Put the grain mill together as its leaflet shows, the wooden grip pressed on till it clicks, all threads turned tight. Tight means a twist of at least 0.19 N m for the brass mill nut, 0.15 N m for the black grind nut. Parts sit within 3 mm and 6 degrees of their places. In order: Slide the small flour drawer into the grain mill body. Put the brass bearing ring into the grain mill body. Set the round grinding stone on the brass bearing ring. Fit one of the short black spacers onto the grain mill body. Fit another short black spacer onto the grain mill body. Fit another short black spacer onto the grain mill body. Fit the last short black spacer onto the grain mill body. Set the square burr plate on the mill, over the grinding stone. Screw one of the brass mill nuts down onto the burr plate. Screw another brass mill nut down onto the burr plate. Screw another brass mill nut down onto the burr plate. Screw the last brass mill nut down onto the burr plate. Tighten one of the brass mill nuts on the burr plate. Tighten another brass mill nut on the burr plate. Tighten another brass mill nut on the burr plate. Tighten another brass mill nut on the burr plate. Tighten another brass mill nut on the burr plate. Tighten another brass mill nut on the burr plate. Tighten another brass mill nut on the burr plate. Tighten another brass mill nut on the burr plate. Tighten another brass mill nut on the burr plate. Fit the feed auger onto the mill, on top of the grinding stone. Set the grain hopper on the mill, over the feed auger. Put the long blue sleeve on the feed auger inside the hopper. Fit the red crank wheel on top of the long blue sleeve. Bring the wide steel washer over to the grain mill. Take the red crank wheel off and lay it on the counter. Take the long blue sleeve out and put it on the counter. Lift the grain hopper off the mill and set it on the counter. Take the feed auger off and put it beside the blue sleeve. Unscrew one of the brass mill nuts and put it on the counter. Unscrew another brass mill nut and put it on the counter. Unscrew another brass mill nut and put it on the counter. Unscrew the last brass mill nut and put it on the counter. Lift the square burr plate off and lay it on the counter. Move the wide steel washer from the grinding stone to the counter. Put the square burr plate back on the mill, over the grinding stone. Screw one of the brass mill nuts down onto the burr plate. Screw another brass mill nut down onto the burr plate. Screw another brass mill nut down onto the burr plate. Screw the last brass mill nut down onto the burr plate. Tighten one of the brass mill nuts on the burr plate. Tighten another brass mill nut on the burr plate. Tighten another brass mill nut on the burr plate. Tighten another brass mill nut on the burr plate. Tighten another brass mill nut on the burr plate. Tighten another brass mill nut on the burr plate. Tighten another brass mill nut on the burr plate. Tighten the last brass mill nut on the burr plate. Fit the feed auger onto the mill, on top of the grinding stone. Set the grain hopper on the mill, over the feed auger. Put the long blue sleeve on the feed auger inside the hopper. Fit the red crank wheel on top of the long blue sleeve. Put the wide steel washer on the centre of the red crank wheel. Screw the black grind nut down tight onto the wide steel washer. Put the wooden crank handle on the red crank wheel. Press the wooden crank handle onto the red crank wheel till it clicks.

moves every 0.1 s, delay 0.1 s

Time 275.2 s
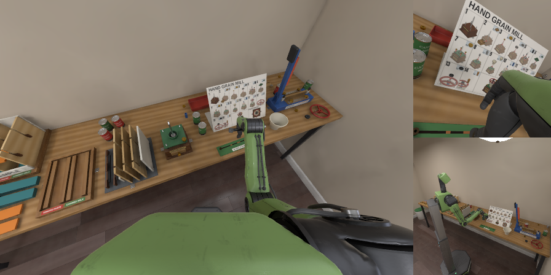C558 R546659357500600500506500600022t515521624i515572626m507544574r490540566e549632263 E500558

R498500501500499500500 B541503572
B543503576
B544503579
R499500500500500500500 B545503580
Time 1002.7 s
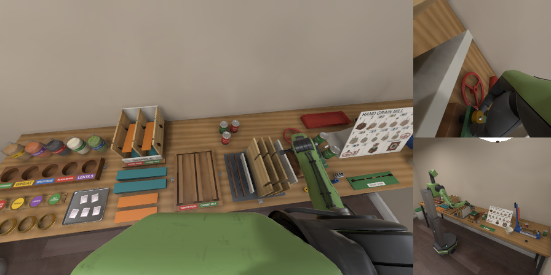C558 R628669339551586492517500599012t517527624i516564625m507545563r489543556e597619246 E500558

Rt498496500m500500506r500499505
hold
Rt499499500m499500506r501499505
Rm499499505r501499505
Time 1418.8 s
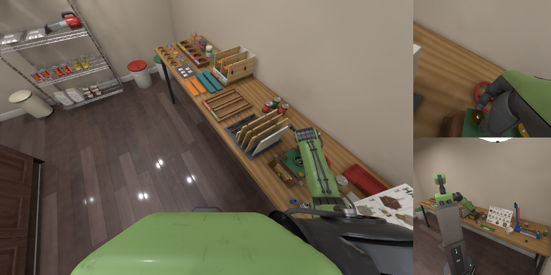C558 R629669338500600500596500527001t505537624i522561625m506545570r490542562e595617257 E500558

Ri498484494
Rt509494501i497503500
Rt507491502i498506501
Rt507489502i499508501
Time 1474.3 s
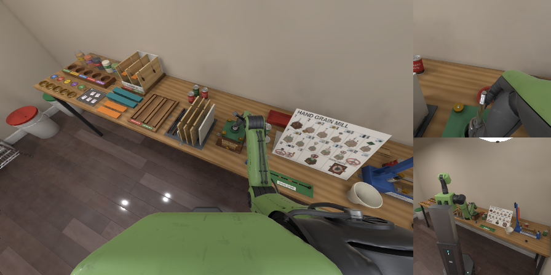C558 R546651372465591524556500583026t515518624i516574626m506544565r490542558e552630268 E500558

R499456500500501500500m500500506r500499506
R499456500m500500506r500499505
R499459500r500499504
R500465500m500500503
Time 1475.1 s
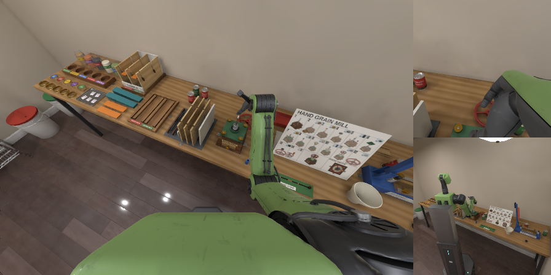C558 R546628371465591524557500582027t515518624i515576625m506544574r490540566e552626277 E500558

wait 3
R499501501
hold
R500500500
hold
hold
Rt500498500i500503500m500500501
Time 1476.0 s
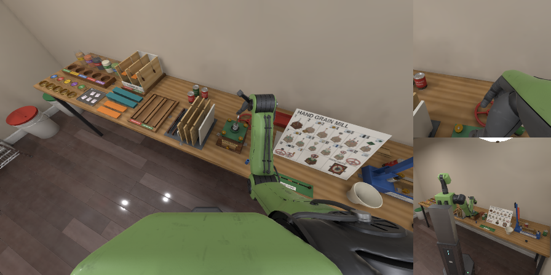C558 R546628372465591524557500582027t515518624i515576625m506544574r490540566e552625277 E500558

Rt500486501i500517499m499502510r500500506
Rt499468497i503536492m498526535r498509529
Rt500456487i505544485m498564538r497547548
Rt499461482i505532486m499579521r496581534
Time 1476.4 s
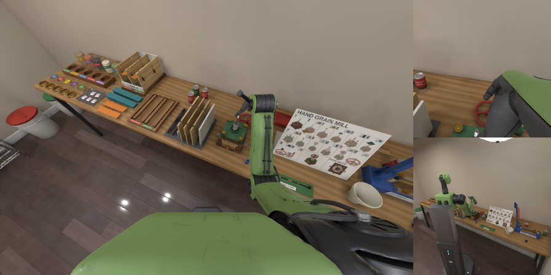C558 R546628372465591524557500582068t515496624i516602621m505555599r490543586e552626277 E500558

Ri504520488m500557501r498578508
Rt500491492i502509494m500526494r502541493
Rt501497496m500510495r501518491
Rm500506497
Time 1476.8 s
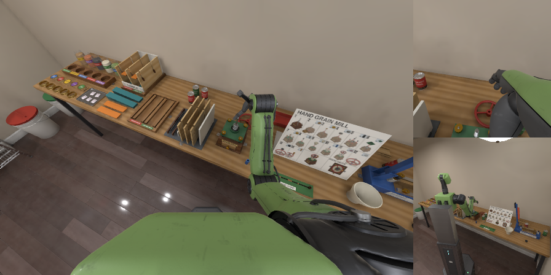C558 R546628372465591524557500582096t514465607i521629607m504626611r487624608e552626277 E500558

R505501497500502500500t501504504i500495504m500497504r500498503
R514502492500505500500t500504505m500496504r500496504
R523503486500509500500i500495504m500495504r500495504
R529504481500511500500t500504503i500496503m500497502r500498502
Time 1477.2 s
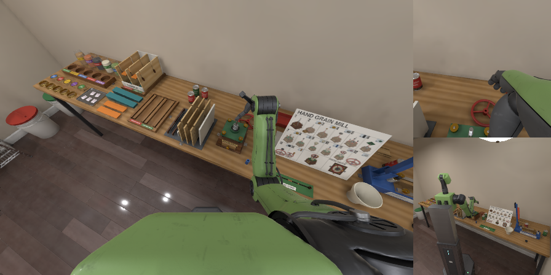C558 R550629370467591526561500579096t515468610i521625610m504625612r487625609e554626276 E500558

R530504480500511500500t500503501i500499500m500499500
R527502481500510500500t500512506i500494503m500496502r500499501
R519501487500508500500t500501501i500501500m500501500
R508500494t500507504i500496502m500497501
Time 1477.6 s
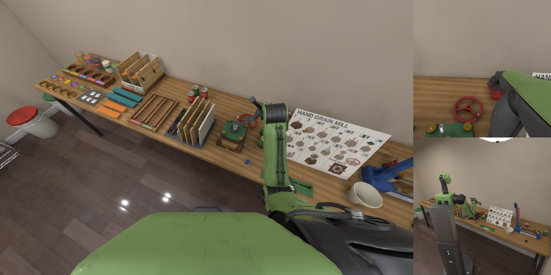C558 R562630362471590531573500569096t515476615i521621613m504622614r487624611e565628268 E500558

Rt500494497i500502500m500501500
Rt500501501i500499501m500498501
Rt500510505i500494503m500496502
Rt500501501i500499501m500499501 B501500497
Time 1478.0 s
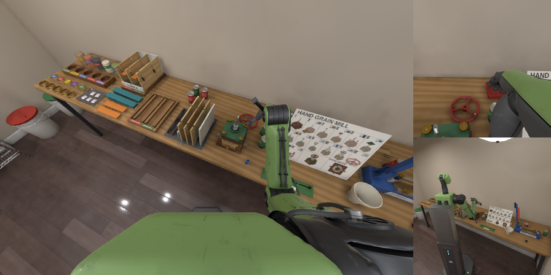C558 R563630361471590531573500568096t515474615i521621614m504622615r487624611e566628267 E500558

Rt500494497i500503499m500502500 B503500490
Rt500491495 B507500479
R501500500m500502499 B511500467
B515499457
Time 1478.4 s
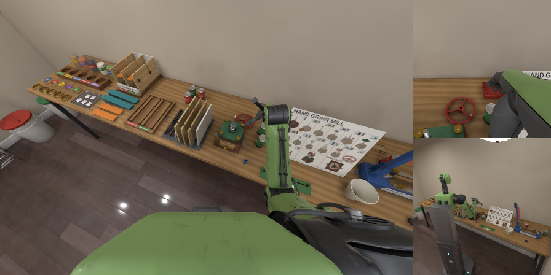C558 R563630361471590532573500568096t515472614i521622614m504622615r487624611e566628268 E500558

B517499447
B520499440
R501500500 B523499433
B525498427
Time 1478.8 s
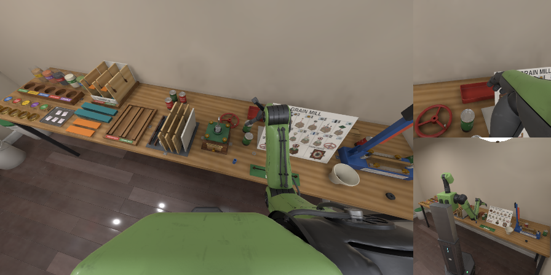C558 R563630361471590531573500568096t515471613i521622614m504623615r487624611e565628268 E500558

B526498421
B527498420
R501500499 B527498420
B527498419
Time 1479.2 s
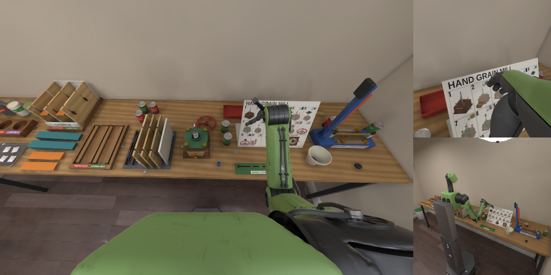C558 R563630361471590531574500568096t515471613i521622614m504623615r487624611e565628267 E500558

B526498420
B526498425
B524498430
R500500500 B521498437
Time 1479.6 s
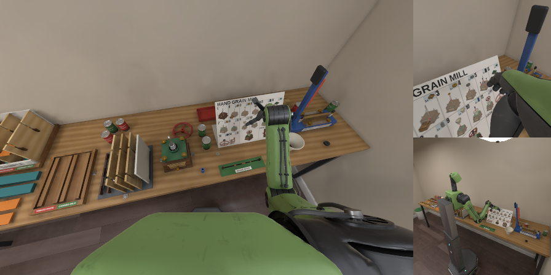C558 R563630361471590532574500568096t515471613i521622614m504623615r487624611e565628267 E500558

B518499445
B516499454
B513499463
R499499500 B509499473
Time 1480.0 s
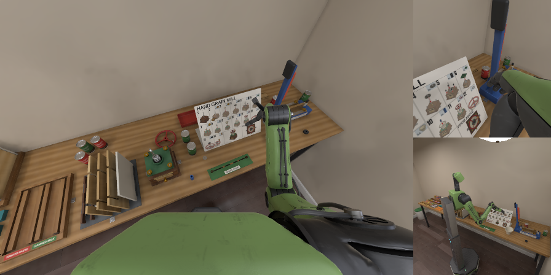C558 R563630361471590531574500568096t515471613i521622614m504623615r487624611e566628267 E500558

B505499485
R499499500
hold
hold
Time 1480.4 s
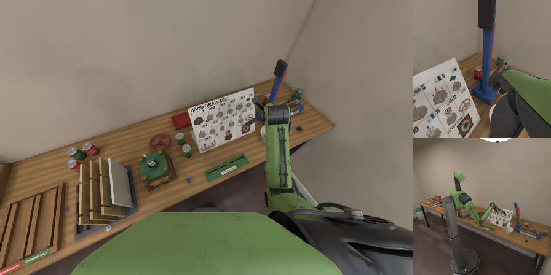C558 R563630361471590531573500568096t515471613i521622614m504623615r487624611e566628267 E500558

hold
hold
R509512510498498497500 B500500500
R518523519496497494500
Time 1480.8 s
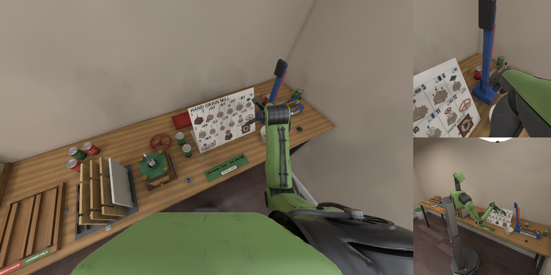C558 R563630362471591531573500568096t515471613i521622614m504623615r487624611e566628267 E500558

R526531524494496492500
R531535524493495491500
R535537520493495491500
R537538516493495491500
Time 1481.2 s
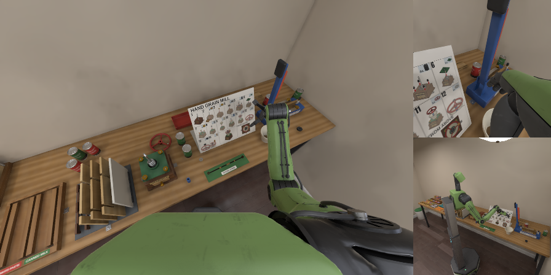C558 R574644371481596521568498573096t515471613i521622614m504623615r487624611e569625272 E500558

R538538512493496491500
R539537509492496491500
R539535505492496492500
R537533501493496492500
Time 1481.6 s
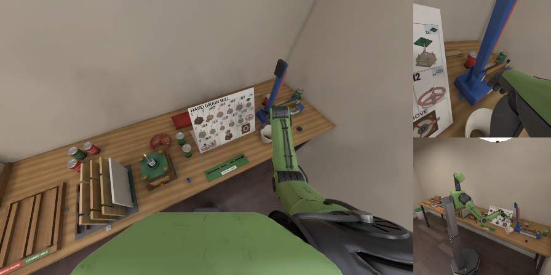C558 R590660376492599509563498577096t515471613i521622614m504623615r487624611e573621278 E500558

R532528498494496494500
R524520497496497495500
R514510497498499497500
hold
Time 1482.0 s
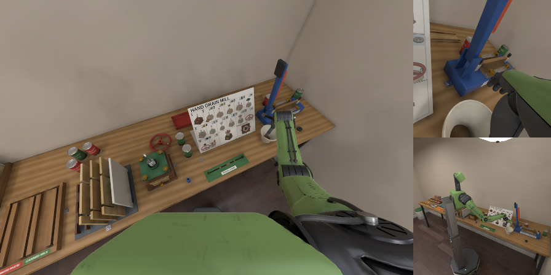C558 R602671375500600500559500581096t515471613i521622614m504623615r487624611e576617282 E500558

R501499499500500500500
hold
R500500500
hold
R499508500500499500500
R499522499500498500500
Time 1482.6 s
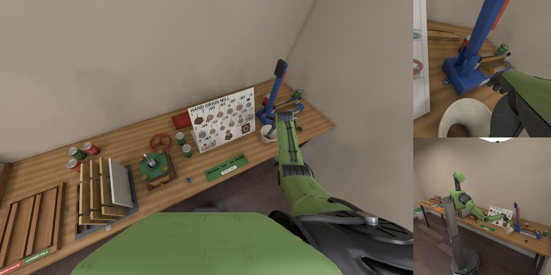C558 R603671375500600500559500581096t515471613i521622614m504623615r487624611e576617282 E500558

R499530498500497500500
R500528499500497500500
R500520500500498500500
R500509500500499500500
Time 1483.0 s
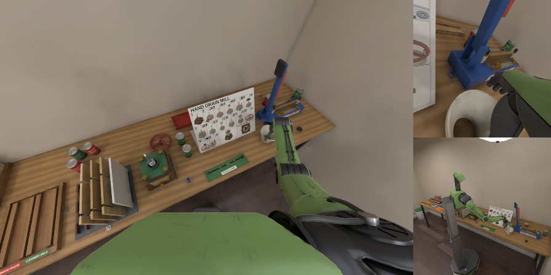C558 R603683374500600500556500583096t515471613i521622614m504623615r487624611e574616284 E500558

hold
hold
R500500499
hold
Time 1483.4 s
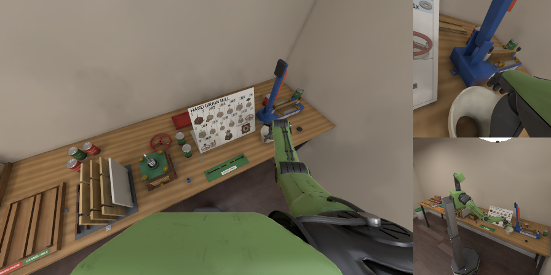C558 R603684374500600500555500583096t515471613i521622614m504623615r487624611e574616284 E500558

Rt500504502i500495503m500496503r500495503
Rt500505503i500494504m500495504r500494504
Rm500495504r500495504
Ri500496503m500495503r500496503
Rt500501501i500496503m500495503r500495503
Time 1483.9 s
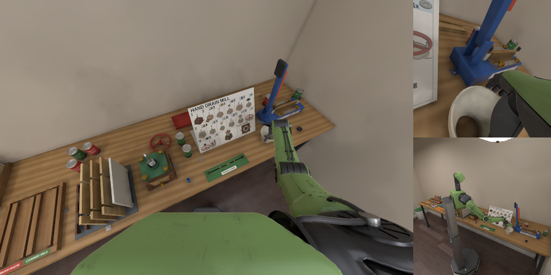C558 R603684374500600500555500583096t515476616i521617617m504618618r487618615e574616284 E500558

Rt500501501i500495503m500495503r500494503
Rt500503502i500494503m500495503r500495503
Rt500504502i500495503m500495503r500496503
Rt500504502i500501500m500495503r500496502
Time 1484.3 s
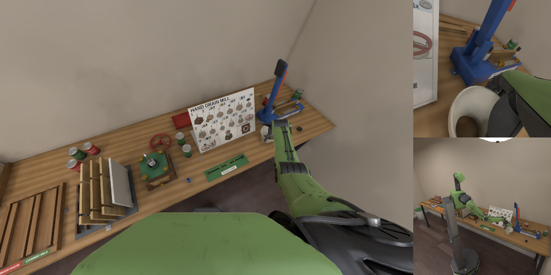C558 R603684374500600500555500583096t515478617i521612620m504612622r487612618e574616284 E500558

Rt500499499i500501499m500495502r500495502
Rt500503501i500496502m500499500r500495502
Rt499508503i500492503m500498500
Rt499514505i500490504m500497500r501500500
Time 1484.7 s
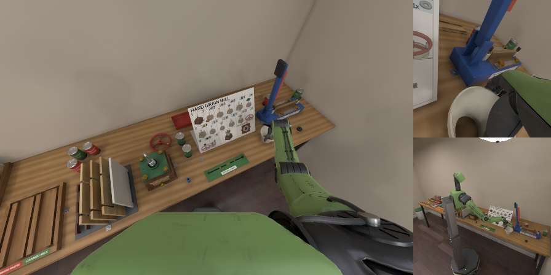C558 R603684374500600500555500583096t516478618i521612621m504609624r487607621e574616284 E500558

Rt499514504m500496500r500499500
Rt499512503r501498501
Rt499510503i499489504m500494501
Rt498508502i499488504m500493501r501495501
